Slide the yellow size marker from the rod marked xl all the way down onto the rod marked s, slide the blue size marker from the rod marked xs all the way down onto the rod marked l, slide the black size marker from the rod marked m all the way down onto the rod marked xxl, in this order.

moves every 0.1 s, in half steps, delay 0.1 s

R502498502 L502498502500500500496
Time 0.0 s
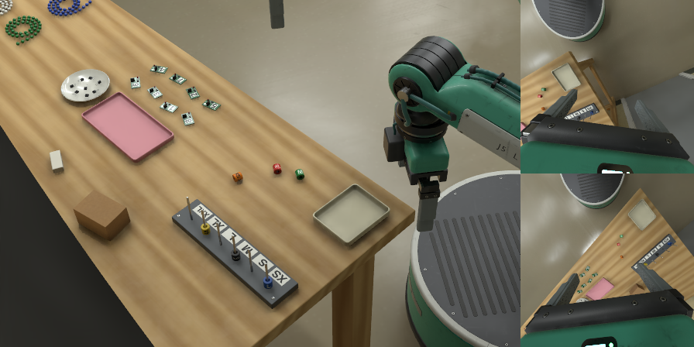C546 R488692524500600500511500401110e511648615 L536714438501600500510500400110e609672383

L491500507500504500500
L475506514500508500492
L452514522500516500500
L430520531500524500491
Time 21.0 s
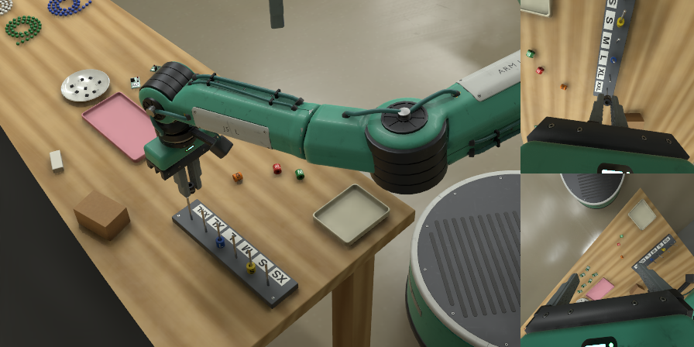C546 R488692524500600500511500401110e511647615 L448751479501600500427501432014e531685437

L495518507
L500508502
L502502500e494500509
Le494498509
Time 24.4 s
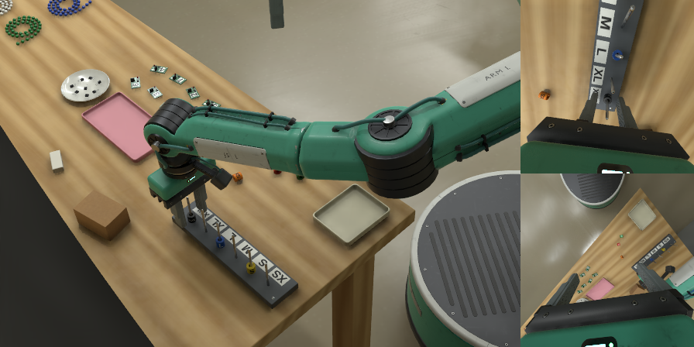C546 R488692524500600500511500401110e511648615 L447767479500600500427500432036e530692440

L502412502
L502400502e497450495
L502400500500500500540
L502402500500500500540
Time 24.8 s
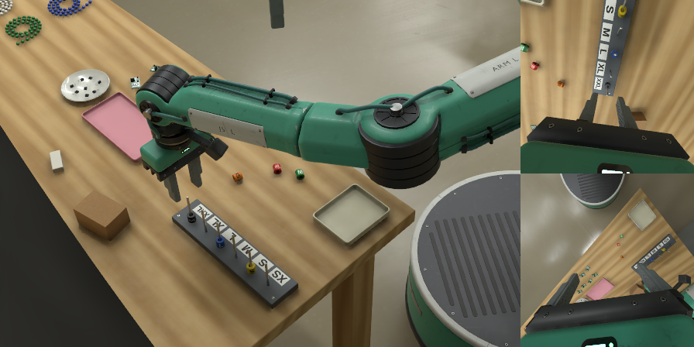C546 R488691524500600500511500401110e511647615 L447747479500600500427500432044e530682437

L504416503500500500540
L502438502500500500540
L502462500500500498526
hold
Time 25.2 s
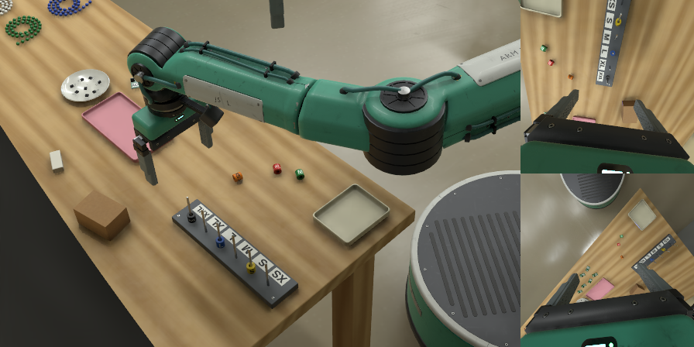C546 R488692524500600500511500401110e511647615 L447734479500600501427501432110e530676437

L502494502
hold
hold
hold
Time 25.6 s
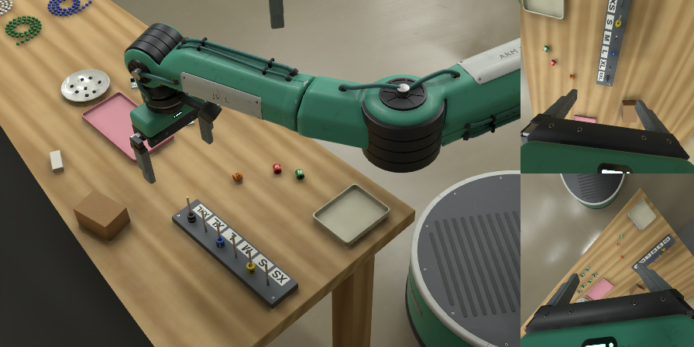C546 R488692524500600500511500401110e511647615 L447734479501600501427501432110e530676437

hold
hold
hold
hold
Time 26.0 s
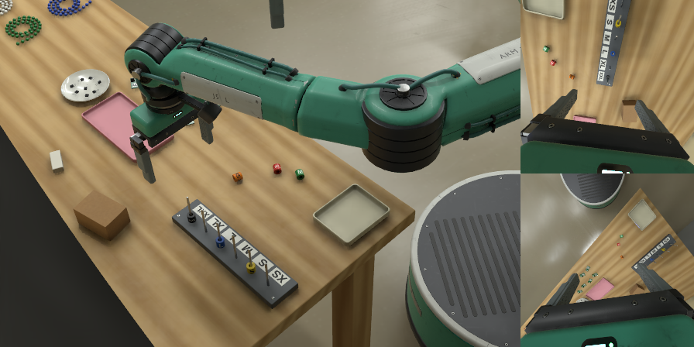C546 R488692524500600500511500401110e511647615 L447734479501600501427501432110e530676437

hold
hold
hold
hold
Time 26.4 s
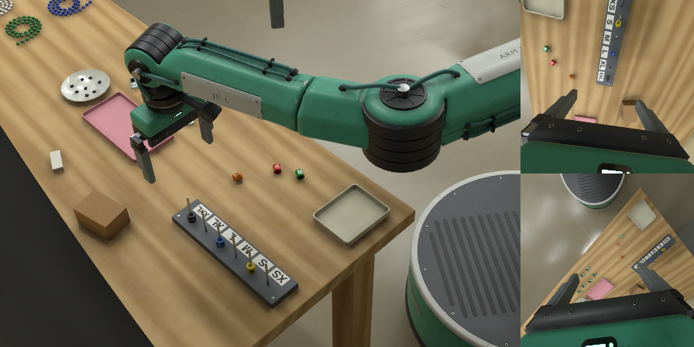C546 R488692524500600500511500401110e511647615 L447734479501600501427501432110e530676437

done
